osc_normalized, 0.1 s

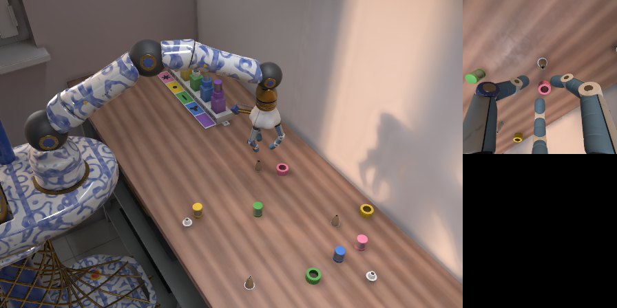R 627 -209 123, -1 2 -100, 97 25 0, 40, tips 0 -28 146, 24 14 146, -24 14 146. Base. Camera -40 -1085 1110, 39 62 -69, 85 -53 1

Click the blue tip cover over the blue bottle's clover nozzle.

[-0.011, -0.137, -0.047, 0.000, 0.000, 0.000, 0.44, 0.000, 0.000, 0.000, 0.000, 0.000, 0.000, 0.000, 0.000, 0.000, 0.000, 0.000, 0.000]
